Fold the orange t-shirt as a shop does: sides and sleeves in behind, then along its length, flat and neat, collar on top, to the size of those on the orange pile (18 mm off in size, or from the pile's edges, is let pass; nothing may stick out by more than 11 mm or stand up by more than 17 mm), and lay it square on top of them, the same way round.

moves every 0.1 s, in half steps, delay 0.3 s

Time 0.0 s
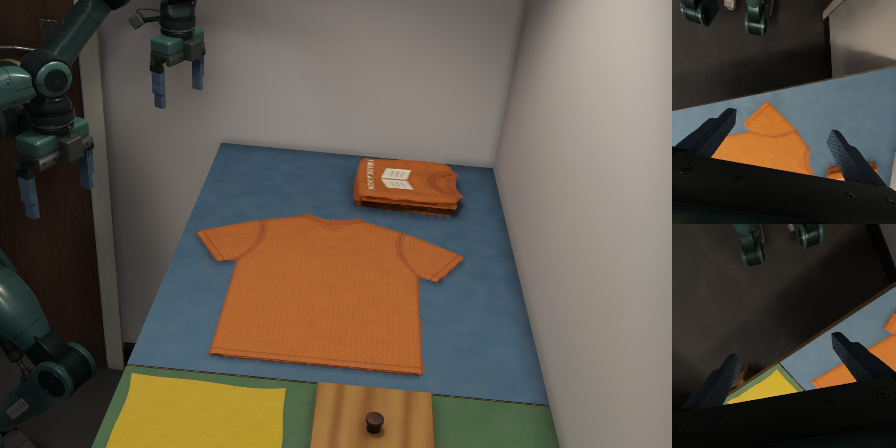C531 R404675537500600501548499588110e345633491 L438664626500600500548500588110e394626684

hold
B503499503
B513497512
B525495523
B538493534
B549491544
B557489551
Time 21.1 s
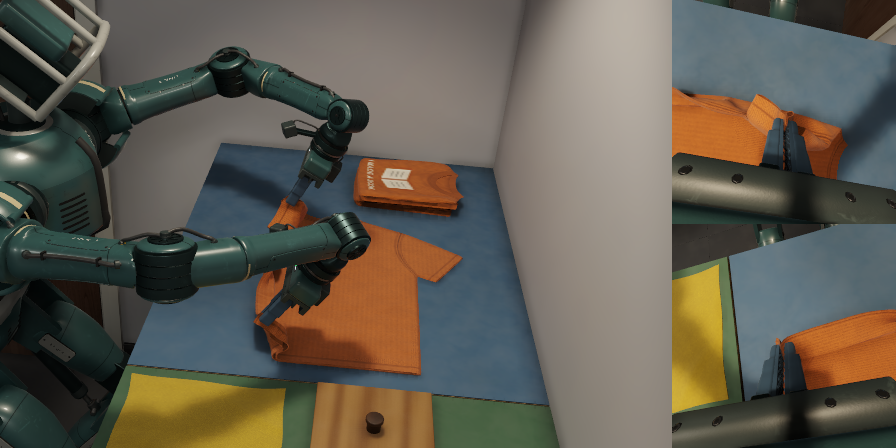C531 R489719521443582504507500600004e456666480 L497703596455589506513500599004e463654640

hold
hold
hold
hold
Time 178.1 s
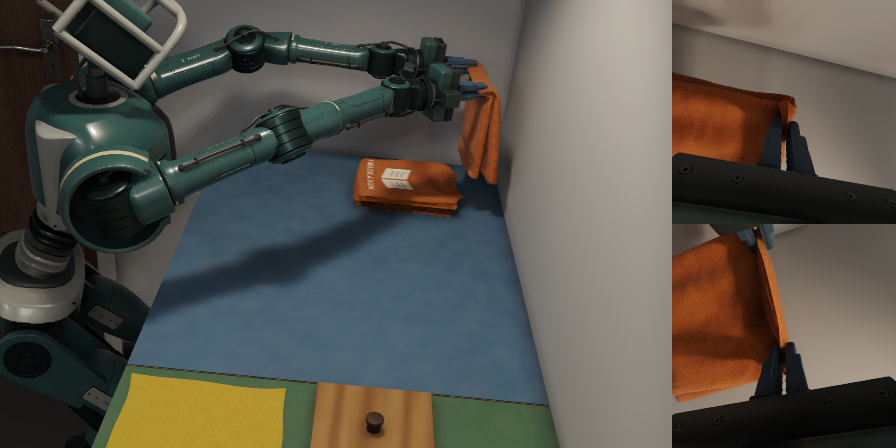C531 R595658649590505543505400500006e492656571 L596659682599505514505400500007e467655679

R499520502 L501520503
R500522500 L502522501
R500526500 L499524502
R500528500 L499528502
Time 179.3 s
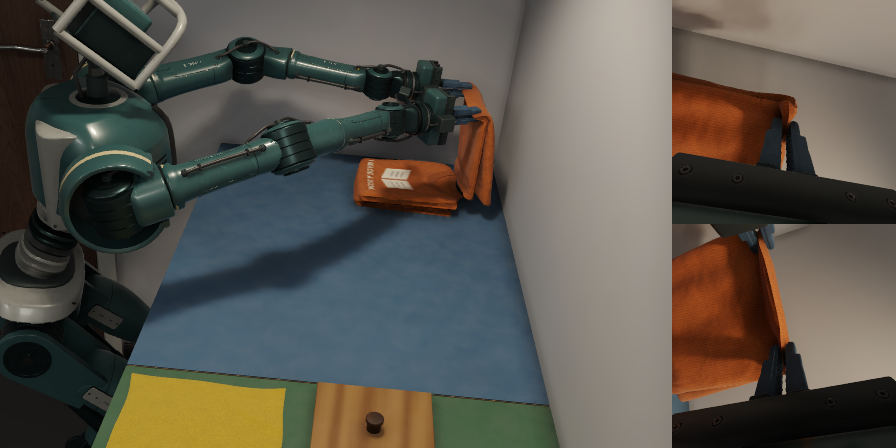C531 R593673649590506543507400500006e495661569 L595674682599507515508400499007e467663684

R476530500500502514500 L474532502500500514500
R472528503500502514500 L472528503500500514500e487470513
R467526502500504514500 L468526500502500516500e484468513
R466526501501504517500 L467524502501500517500
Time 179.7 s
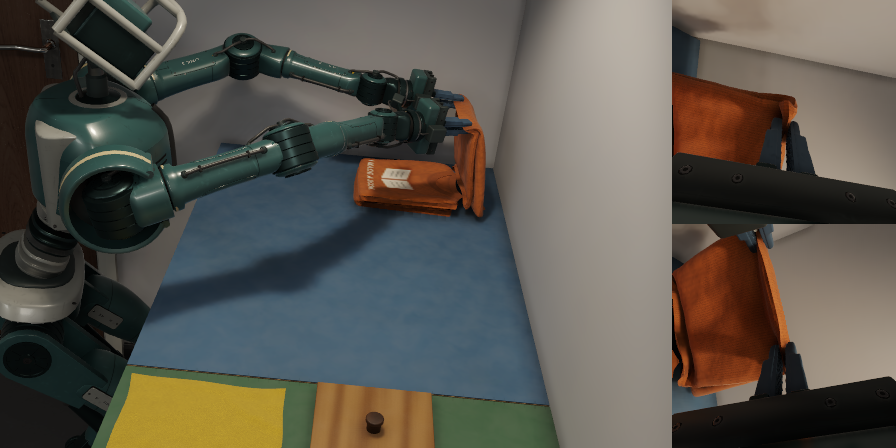C531 R589681649590514541516401499006e495660567 L591681683598516515516401498007e464662688

R464526503501502517500 L464526503501500517500
R464524503501502517500 L463526504501498517500
R464524503501502517500e496482495 L464526503501498517500e479490520
R466524501499502516500 L466524501502500516500e482502524
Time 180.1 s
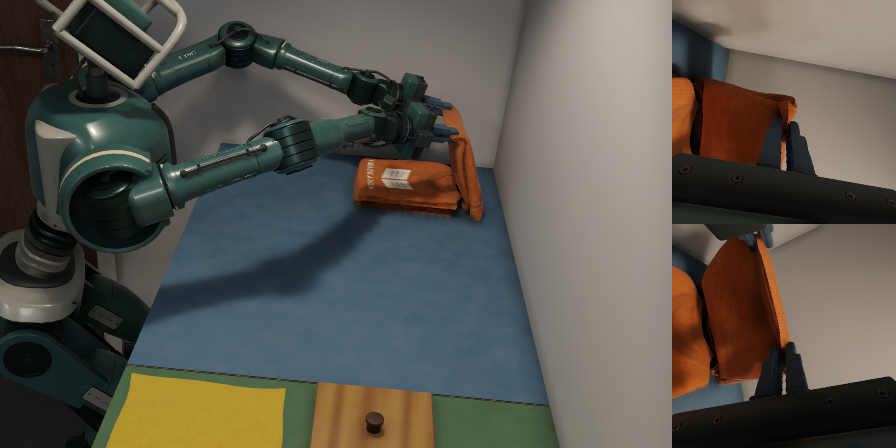C531 R583686650589524540527404498006e496658565 L585687683595526515527404498007e460656691

R467524502500502514500 L467526502500502514500e484506523
R470524502500502514500 L470524502500500514500e484498516
R473522501500502514500 L471522500500500514500
R473522501500502514500 L473522501501500513500
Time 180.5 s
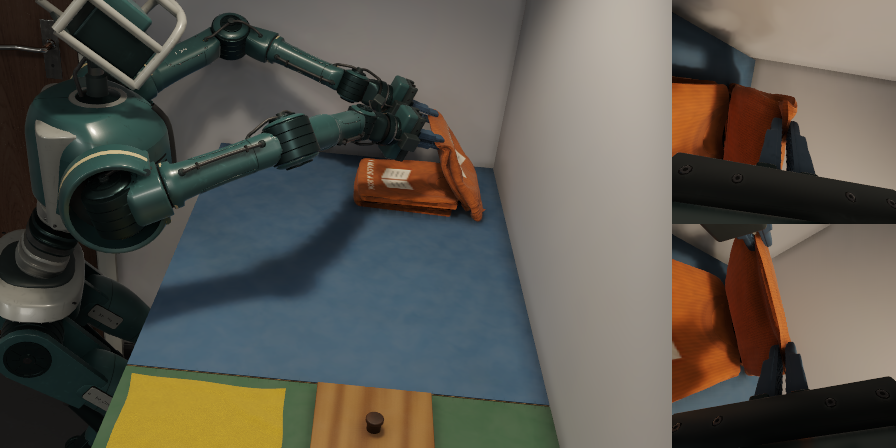C531 R575692650586534539538408498006e495654564 L577692683591537516538408497007e456654695

R473520501499502512500 L474520502501500513500
R474520502499502512500 L476518503501500513500
R477518502501502510500 L477518502501500510500e491502511
R479516503501500510500 L479516503501500510500e491510513
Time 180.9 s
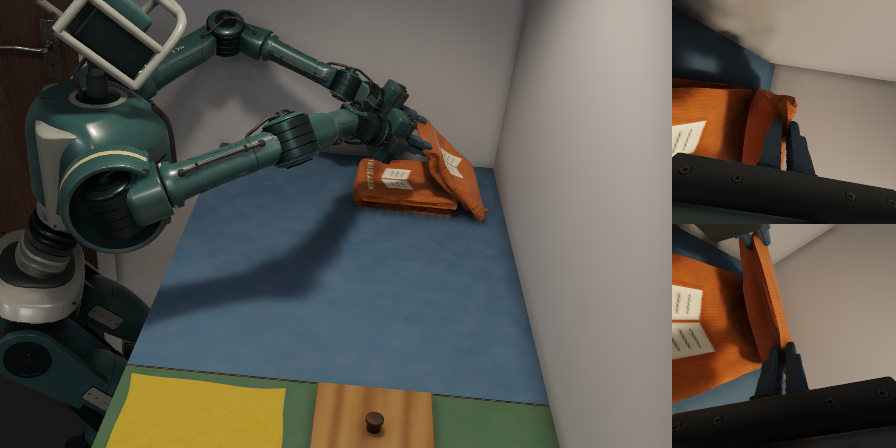C531 R569696651582543537547412497006e495654563 L571697684587546516547412497007e453653698

R482514502499500509500 L482514502501500510500e492508512
R484512502500500507500 L484512502500500507500
R486510500500500507500 L486512500501500506500
R488510499 L488510499501500506500
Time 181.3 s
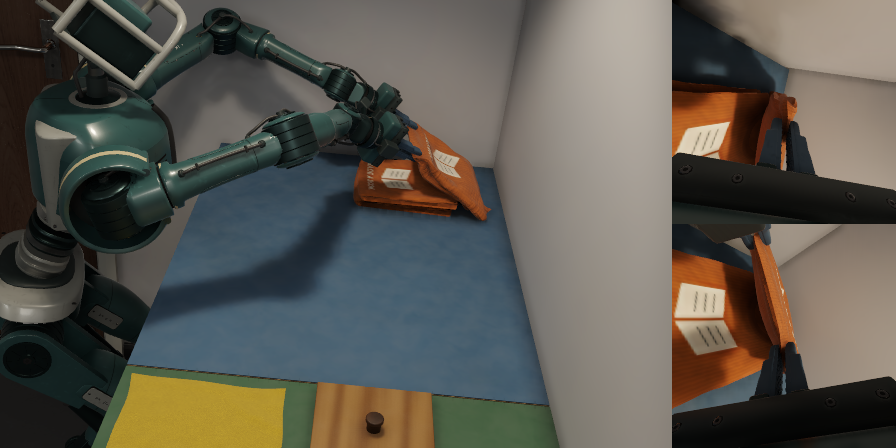C531 R564700651579549537554416496006e495654562 L566701684584553516554416496007e451653700

R493506500499502504500 L491506499
R494504501 L494504501501498503500
R496502502 L496504502
R497502501 L498500499499500502500
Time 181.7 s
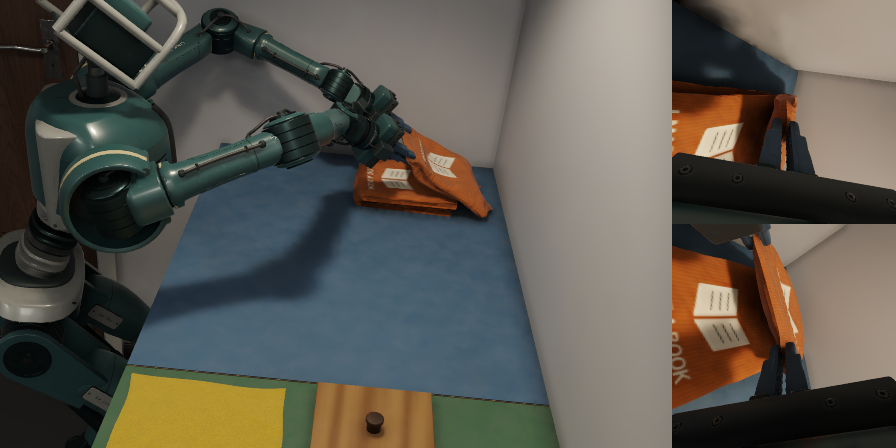C531 R561702651577553536558418497006e496653562 L563703684581556516558418496007e450653702

L500500500
hold
hold
hold
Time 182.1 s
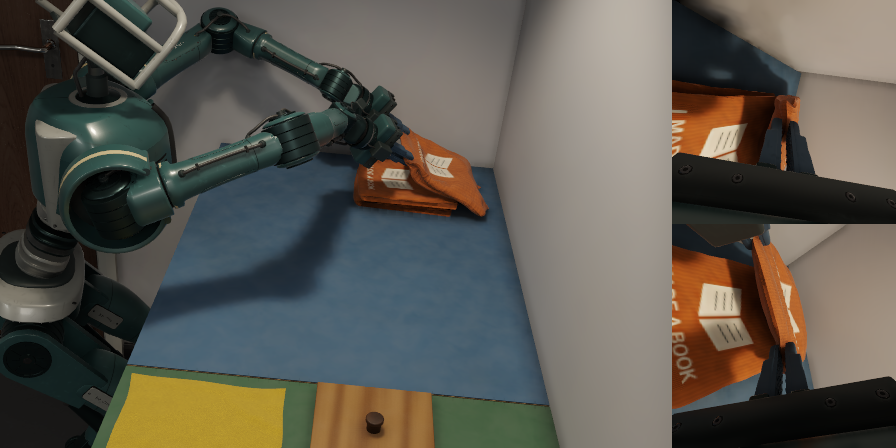C531 R560703651576554536558419496006e495654563 L562704684580557517559419496007e450653702

hold
Le501492496
Le502476487
Le503462478
Le505456472
Le506456470
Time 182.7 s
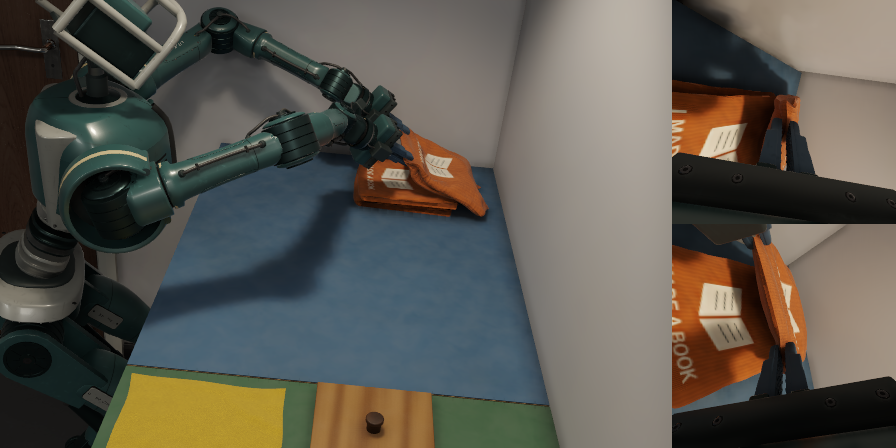C531 R560703651576554536558419496006e495654563 L562704684580558516559419496007e450653701

Le505458467
Le507462464
Le506472470
hold
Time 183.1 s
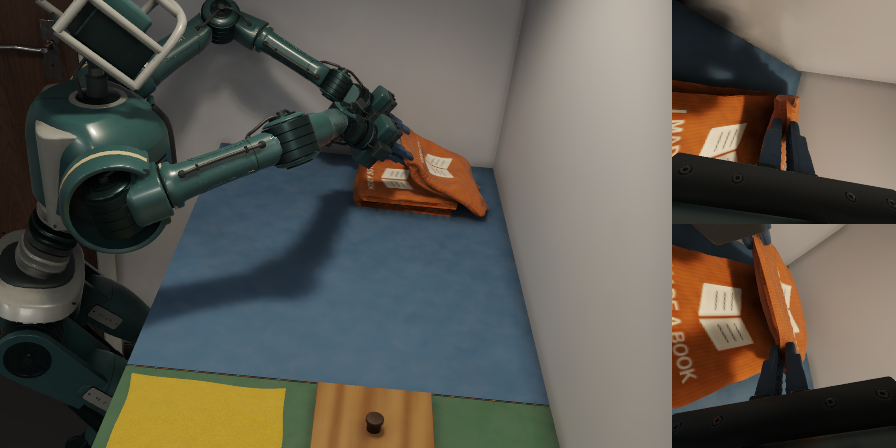C531 R560703651577554536558419496006e495654563 L562704684580557516559419496007e451644696

hold
hold
hold
hold
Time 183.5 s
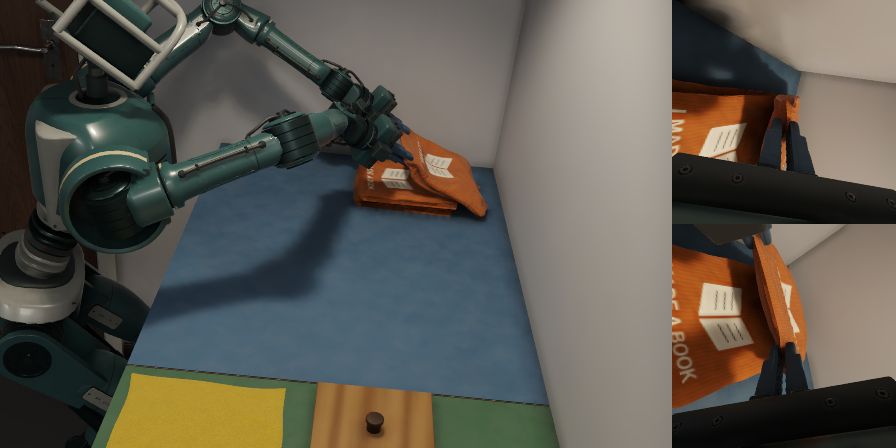C531 R560703651576554536558419496006e495654563 L562704684580557516559419496007e452639691

R498500499502500501500 L496502502
R496502499501500503500 L493504503499500502500e495504511
R493506500499500504500 L492506502499500504500e494508513
R490510501499500504500 L489510502501500506500e494508513
R487514498501500506500 L486512500501500506500e494508513
R484514499500500507500 L483514501500500507500e494506513
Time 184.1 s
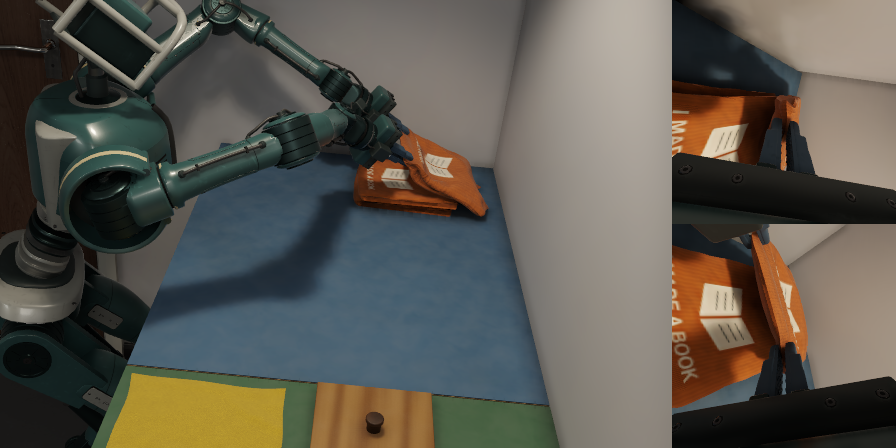C531 R560703651576554536559419496006e496654562 L562704685580558516559419496007e452639692

R479516498499500509500 L479518498500500507500e494506513
R477518499499502509500 L478520500501500510500e493508514
R477520499501502510500 L476520500501500510500e491512518
R476520500501500510500 L474520499501500510500e488516521
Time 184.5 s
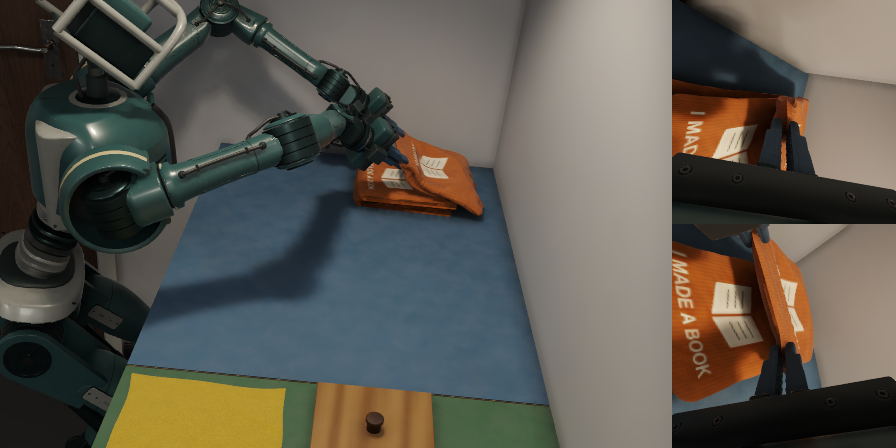C531 R557706651574557536562422496006e496654562 L559706685578561516562422496007e450641694

R474518499499500512500 L474520499501500510500e488518521
R474518499499502512500 L474518499501500510500e488518521
R474518499501502510500 L474518499501500510500e489516519
R473518501499502509500 L474516502501500510500e490512515
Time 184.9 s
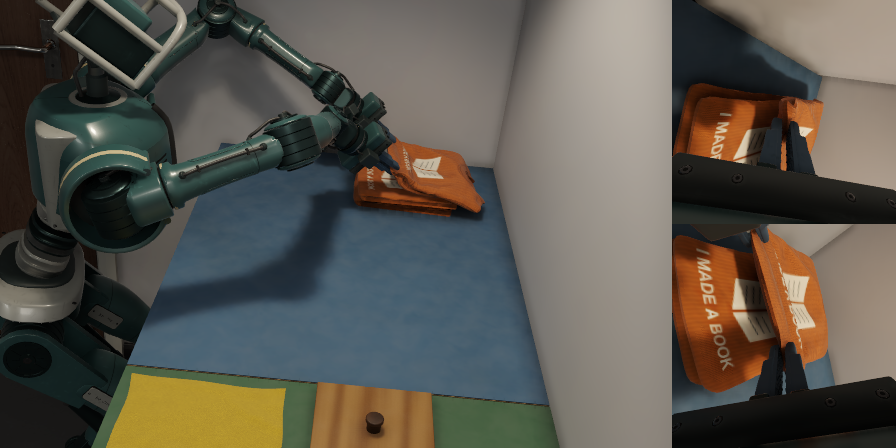C531 R552710651570562536567426496006e496654561 L554710685573566516567426496007e448643698

R478514500499502509500 L477516502501500510500e492510512
R480512501499500509500 L480514501501500510500e492512512
R483510501500500507500 L483512501e495512511
R486508500501500506500 L486508500501500506500e493510510
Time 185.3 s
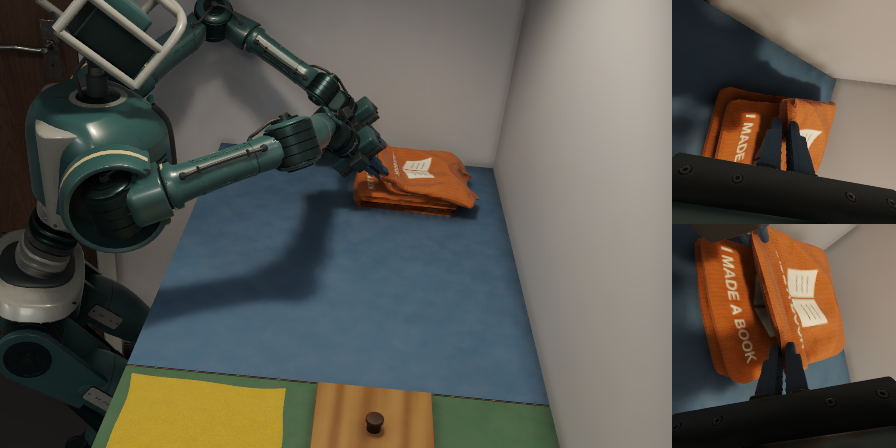C531 R547713651566567535573431495006e496655561 L548714685569571516572431495007e446647702

R490506501499500504500 L490504501e497510508
R493504500 L493504500501500503500e497512508
R497502501
hold
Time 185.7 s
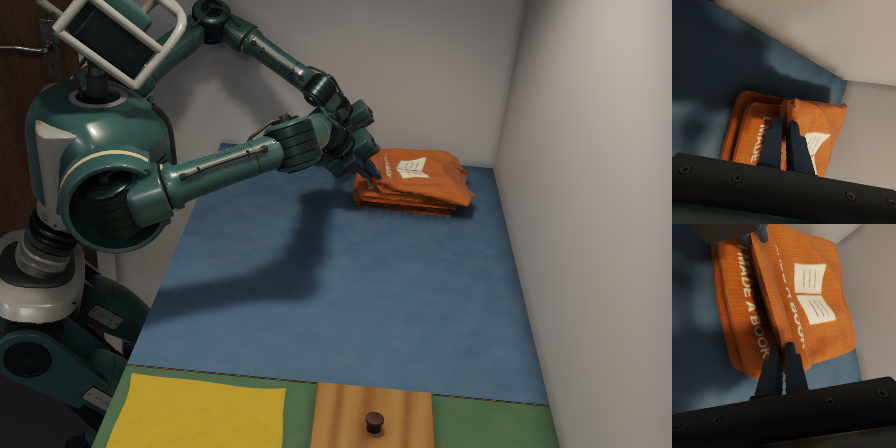C531 R543716651562570534576435495006e496655561 L545716685565574517576435495007e444649705

hold
hold
hold
hold
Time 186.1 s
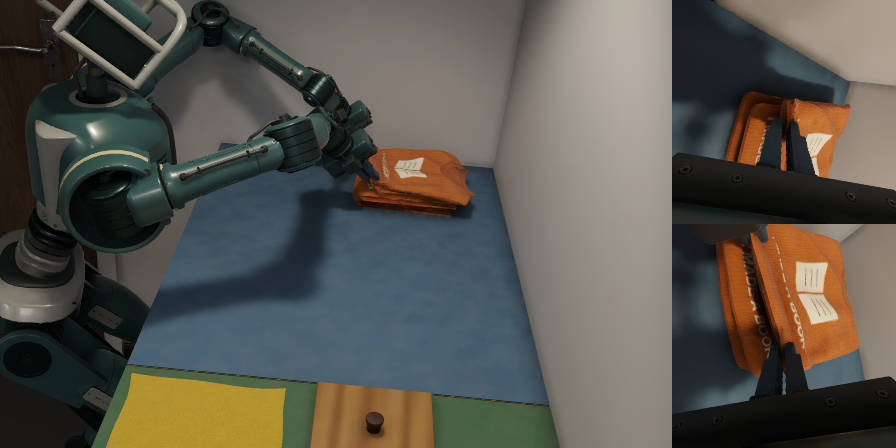C531 R542716651562571534577436496006e496655561 L544717685564575517576436495007e444651706

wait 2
L503500499
R504500501500502500500 L507500500 B498498502
R510500499 L512500501 B496496504
R514500500500502500500 L516500501499502502500 B494494506
R519500501502504501500 L523500501499504502500 B492493508
R523500501 L528500502500504500500 B490492510
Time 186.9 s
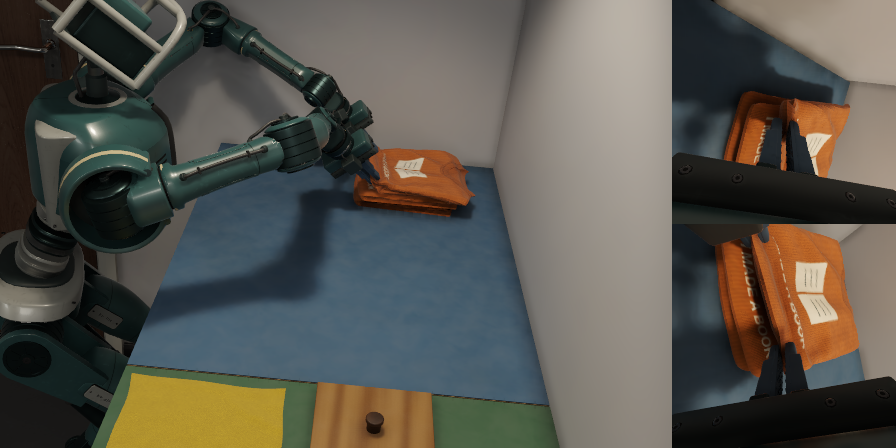C531 R542716651562571534576436495006e496655561 L544717685564575517576436495007e444651704

R524498500500504500500 L532498500501504498500 B489491511
R526498501500506500500 L532500500500504500500 B489490511
R526500501 L531502501502504501500 B489490511
R524502500500504500500 L529500503500504500500 B490491510
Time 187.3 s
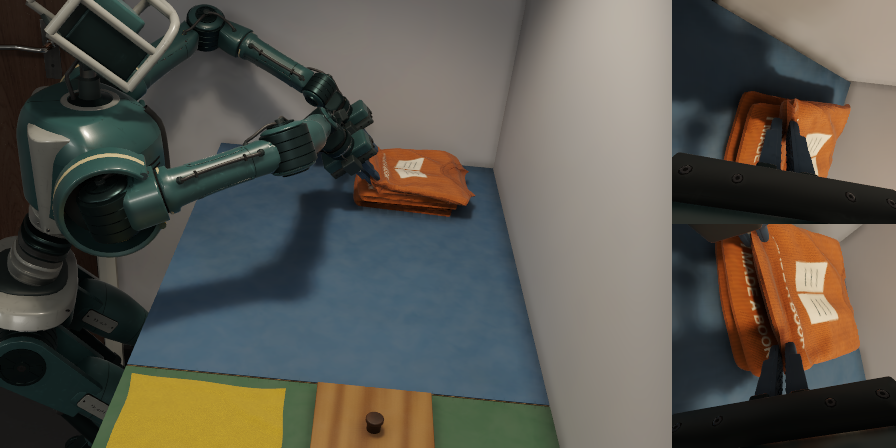C531 R542716651561571534577436495006e494657561 L544717685564575517577436495007e442652701

R522500500500504500500 L526498501500504500500 B491492509
R518500502 L522498500500504500500 B493494508
R512500501500502500500 L514500500 B495495506
R507500500 L509502501 B497497503
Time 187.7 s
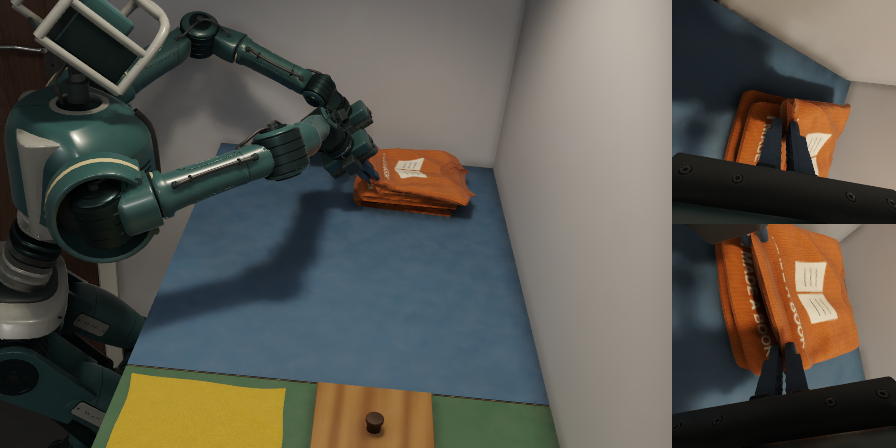C531 R542716651562571534577436495006e491659561 L544717684564575517577436495007e439654694

hold
hold
hold
R500500500 L500500500
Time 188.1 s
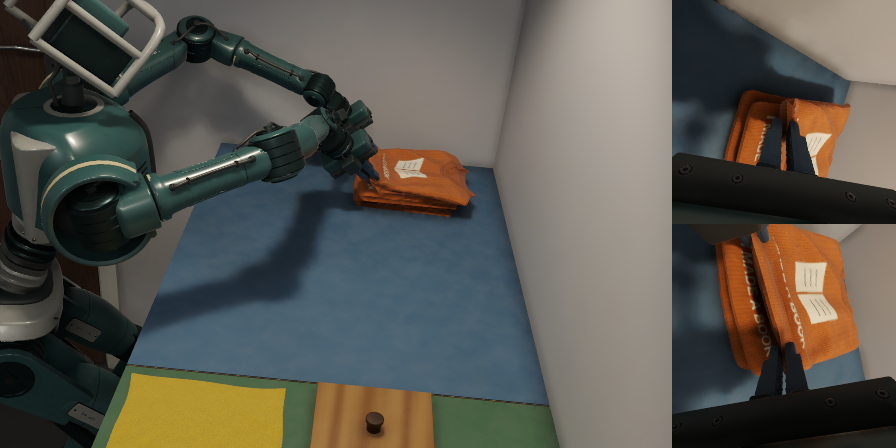C531 R542716651562571534577436495006e490660561 L544717684564575517577436495007e438656691

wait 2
R498500499
R496500499 L497500501
R494500498 L494500498
R490502501 L491502499
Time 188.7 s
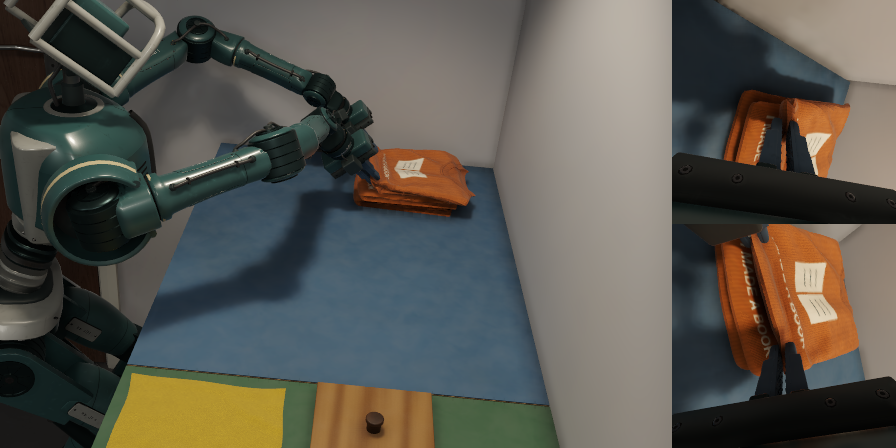C531 R542716651562571534577436495006e490660561 L544717684564575517577436495007e438656691

R488502499 L491502499
R486502500 L490502501
R484500499 L488502499
R484500499 L488502499
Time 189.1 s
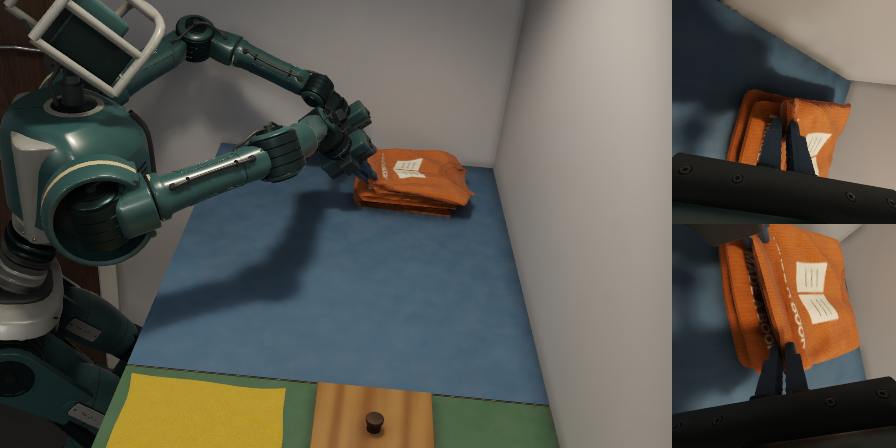C531 R540716651562571534577436495006e490660561 L543717684564575517577436495007e437655692

R487502498 L490502501
R488502499 L491502499
R493502500
R494500501 L496500499
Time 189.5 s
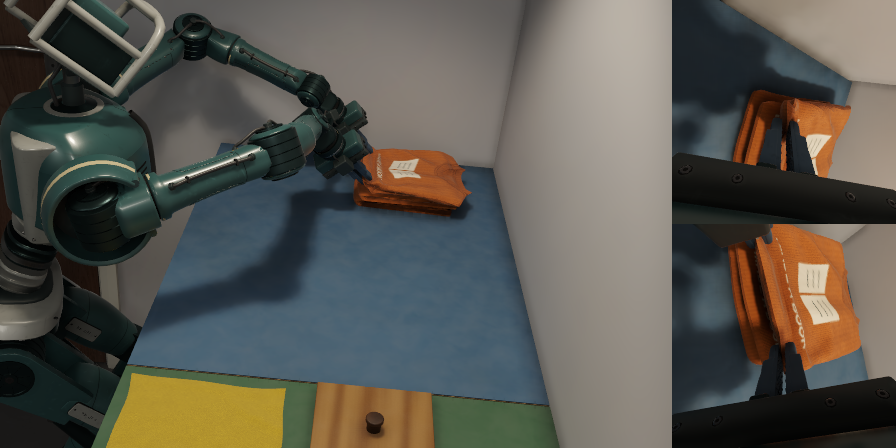C531 R537717651562571534577436495006e490659560 L541717684564575517576436495007e435655693

hold
hold
hold
hold
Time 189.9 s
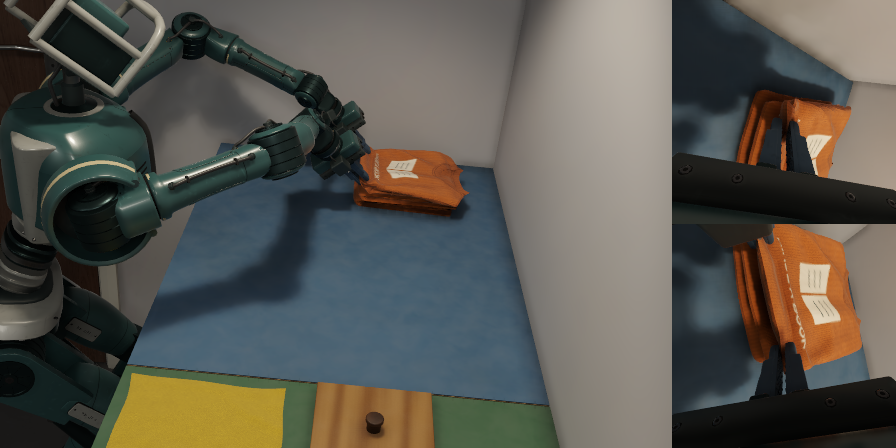C531 R536717651562571534577436495006e490658560 L540717684564575517577436495007e435655693

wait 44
R503500499500500500510 L503500499500500500507
R506500499500500500518 L504500501500500500517
R508496498 L507498500
R508494498500500500515 L510494499500500500511
R508492498 L508492498
R508494498 L507494500
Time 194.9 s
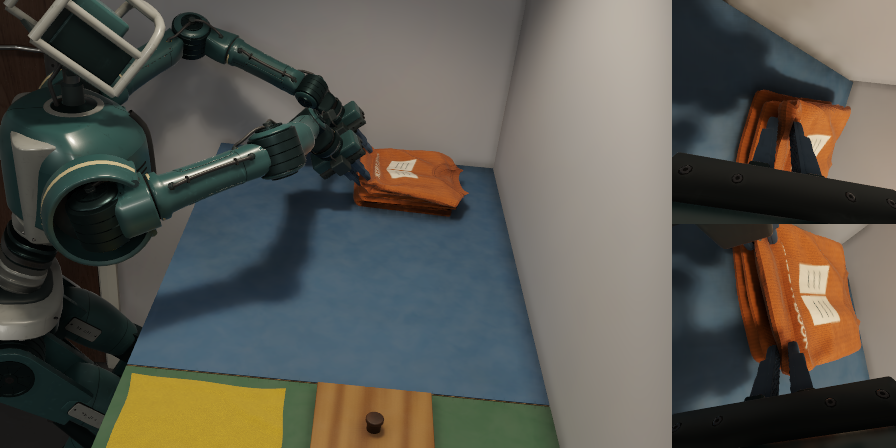C531 R536717651562571534577436495017e490658560 L540717684564575517576436495020e435655693

L504496501
R502498501
R497498501 L498498499
R493498500 L494498501
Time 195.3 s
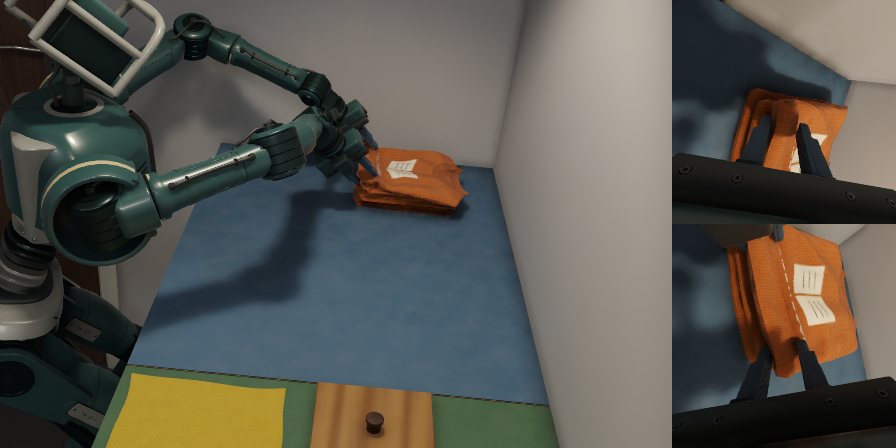C531 R538715650562571534577436495032e490658560 L542716684564575517577436495031e436655692

R488496499501500503500 L489496502501500503500
R484494502 L483496501499500504500
R479492503499500504500 L478494500499500504500
R473490504498500506500 L474490502501500506500
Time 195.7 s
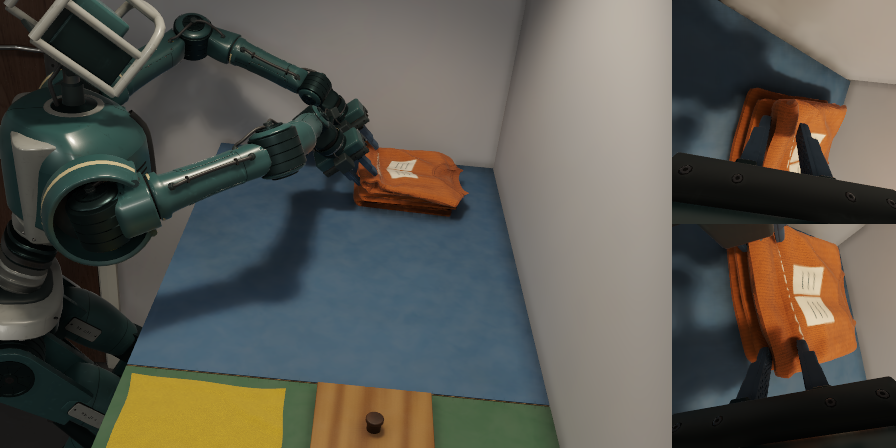C531 R538715651562571534577436495032e490658560 L541716684564575517576436495031e436655692

R474486502500500507500 L476488503501500506500
R477484502500500507500 L477486502500500507500
R484480499501500510500 L486480500499500509500
R487476494499500512500 L493476500499500512500e502480489
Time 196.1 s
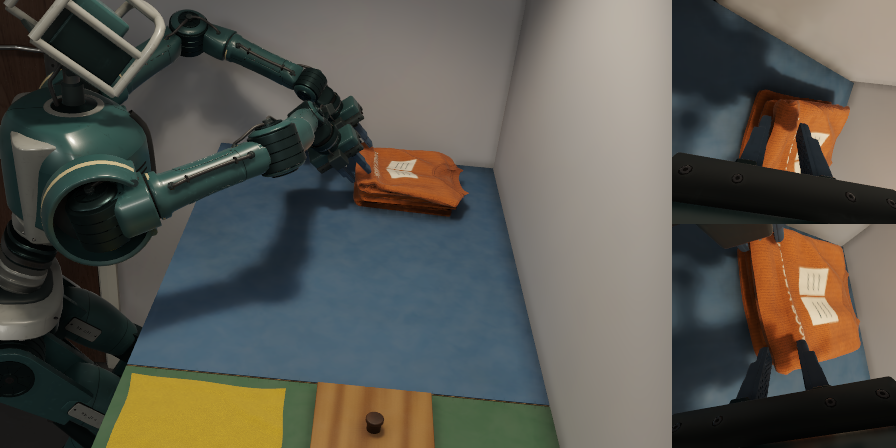C531 R533714651559573534579439495032e489656560 L537714684561577517579438495031e433653694

R491470484498502511500 L497472498500500514500
R491464477497502512500 L496466495501502517500
R492462473498502513500 L496462495501502517500
R494462469498502513500 L499460494499500516500
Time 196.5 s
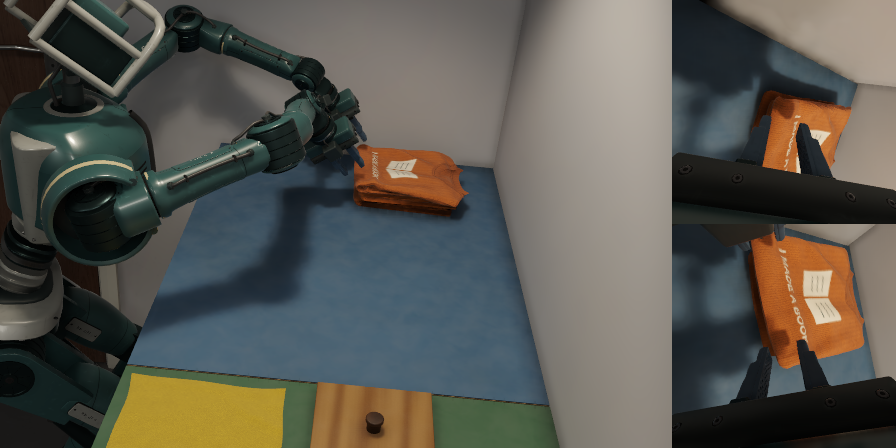C531 R530709650554577534583444495032e489654558 L534711684556581517582444495031e431650694

R495464468498502511500 L502458494499500512500
R498466467496502507500 L502460494499502509500
R502468468496502507500 L507460493500502507500
R502468468497502505500 L510460492499500504500
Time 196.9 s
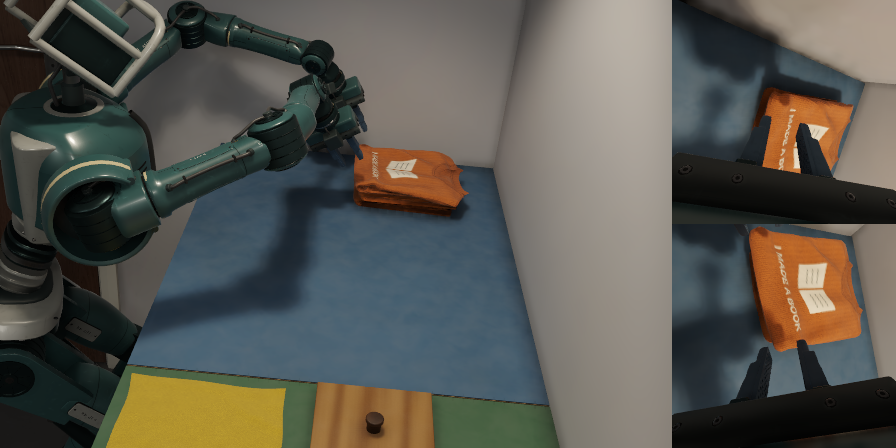C531 R528701645548582532587451495032e490650553 L533703683546587516589454495031e434647690

R506472466495502504500 L516460491499500504500
R505472467495502504500 L516462491
R508474470497502505500 L517466492501500503500
R508478470497502505500 L517468492501500503500e521490468
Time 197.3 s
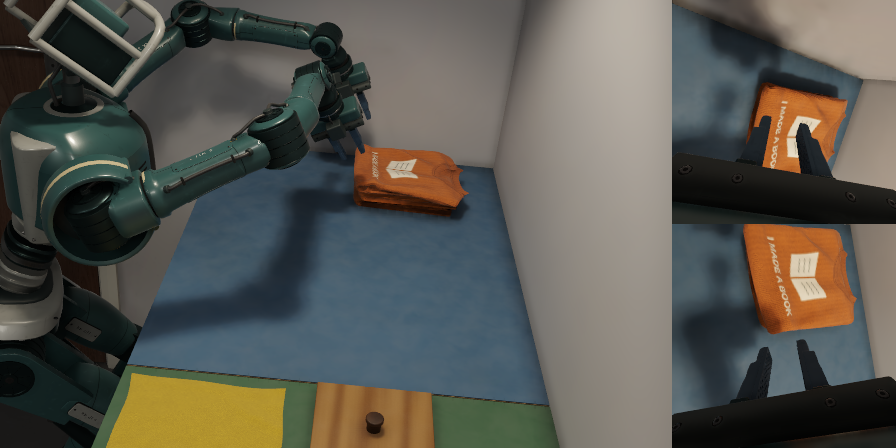C531 R528694638544585529589455495032e491646548 L534694682542590516591459494031e437645686

R509480472496502502500 L517472492e524490468
R507484476496502502500 L516474494499500502500
R506486480 L512480496499500502500
R507490483499502502500 L512484496
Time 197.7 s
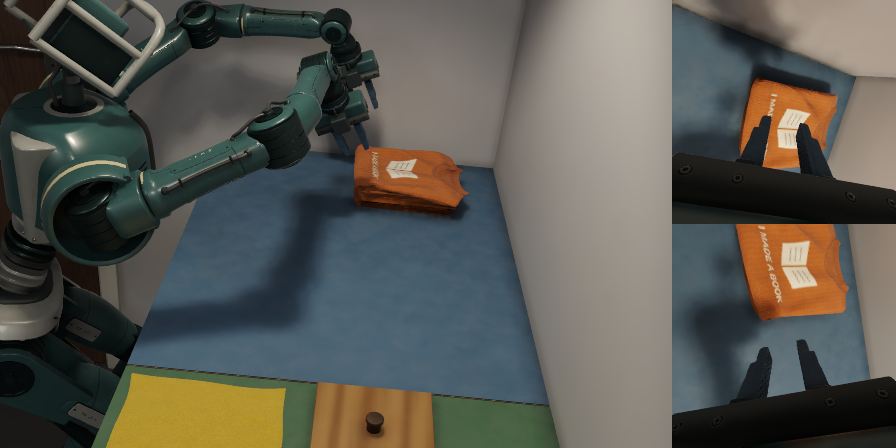C531 R530689631542587526591458495032e491644543 L538687680539591515592461494031e442643680

R505494489 L508488496
R502496494 L506492499
hold
hold
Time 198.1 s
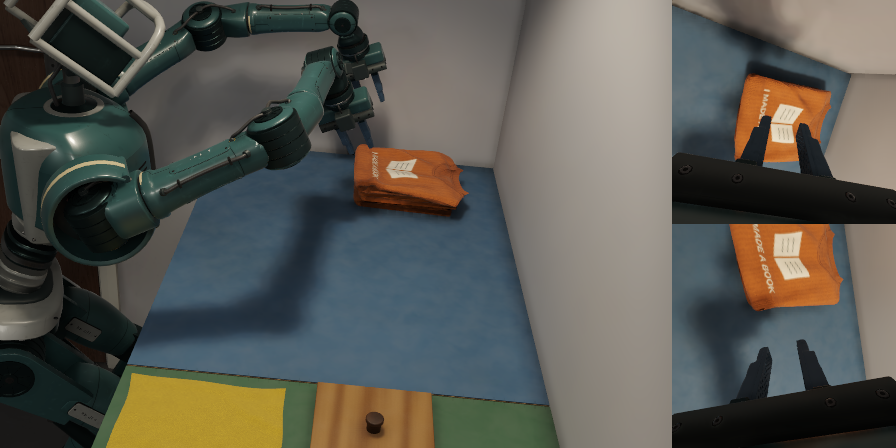C531 R531686627541588524591459494032e491643540 L541682679538591515592462494031e445643675

L500500500
hold
R500500500500500500504 L500500500499500502504
R499498497 L499500497
R497498493500500500513 L497498493500500500511
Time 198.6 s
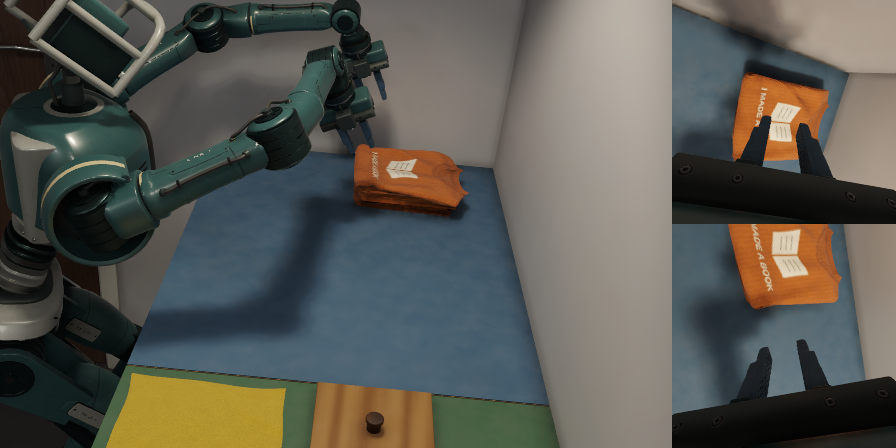C531 R531685626541588524591459494032e491642540 L542681679538591515592462494031e446643674

R493496486 L494496487
R489494481500500500518 L494494484500500500518
R485492476 L493496478
R483494472499500502525 L492494473500500500524
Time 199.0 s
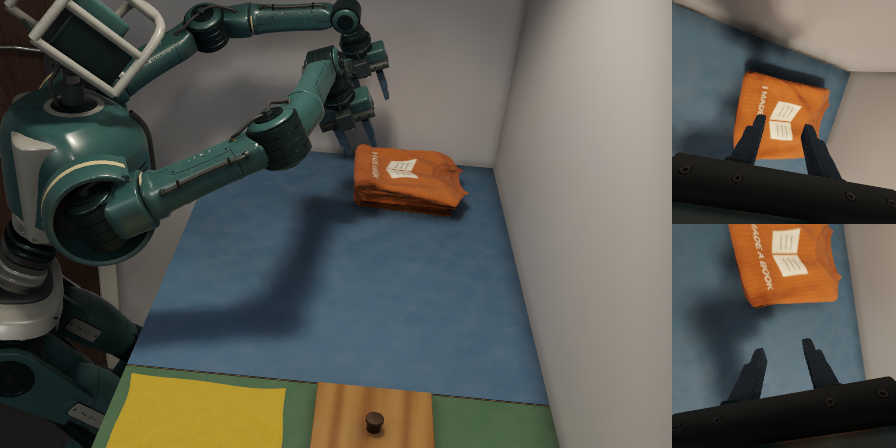C531 R531685625541588524591459494047e491642539 L541681678538591515593462494046e446643674

R481492468 L488492471
R482492466500500500525 L490492469500500500525
R482492466e493484464 L490494469
R482492469500500500518e492486468 L491494470500500500519
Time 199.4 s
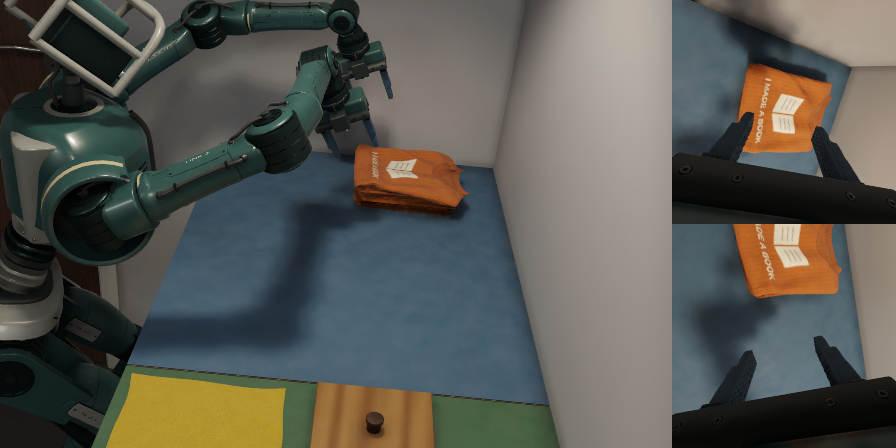C531 R528684620541588524591460494075e491641533 L540679673538591515592462494075e445641674

R483492474 L491492474
R487494479500500500506 L492494480500500500506e496486495
R491496484 L494498487
R495498489 L497498491
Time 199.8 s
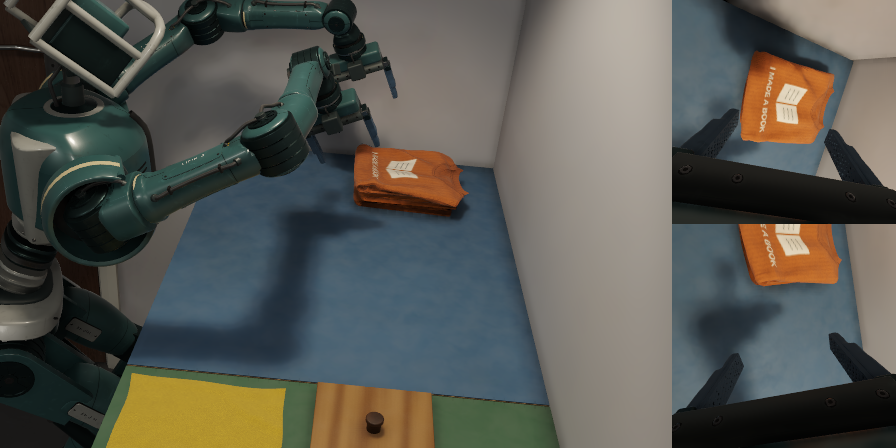C531 R524682613541588524591459494107e490638526 L537678667538591515592462494106e444639674

hold
hold
hold
B502500496
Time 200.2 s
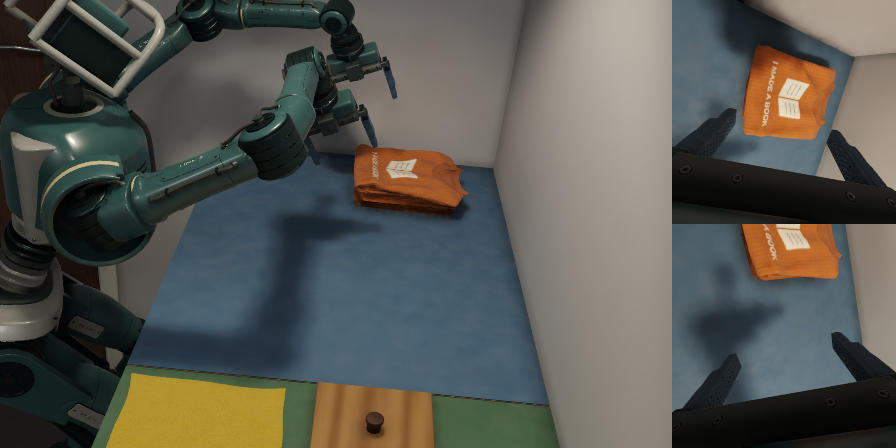C531 R522681610541588524591459494110e490637522 L536677664538591515592462494110e443637674

B507502482
B513504464
B520506448
R501500498 B524507439
B525507437
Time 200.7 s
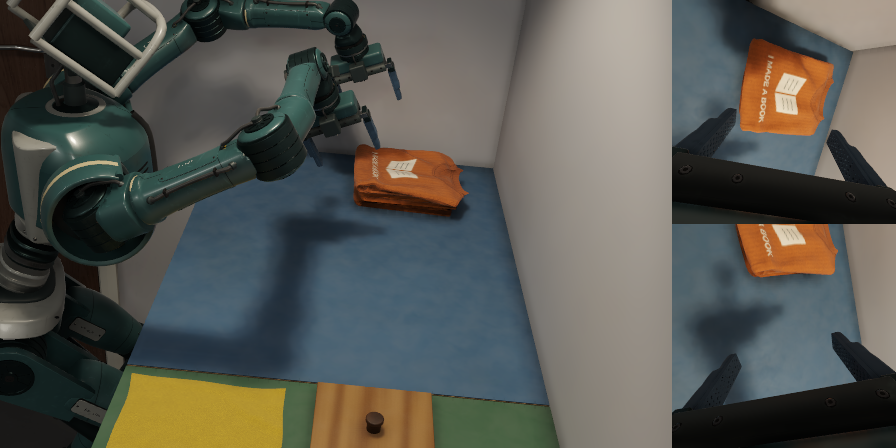C531 R525681606542588523591459491110e489637521 L540677660539591514592462491110e445637673

B522506442
B517505454
B511503471
L499500502500500500500 B504501489
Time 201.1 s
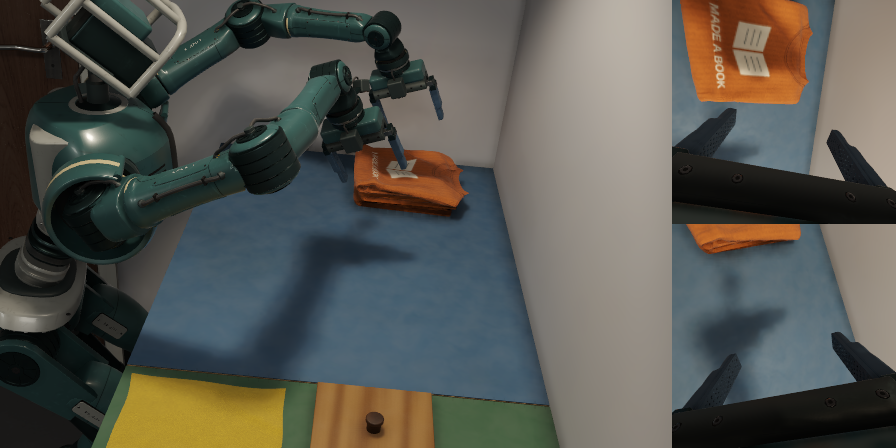C531 R537681588545588515588459476110e487637510 L562677638540591507589463475110e469637668

hold
hold
L500498500
hold
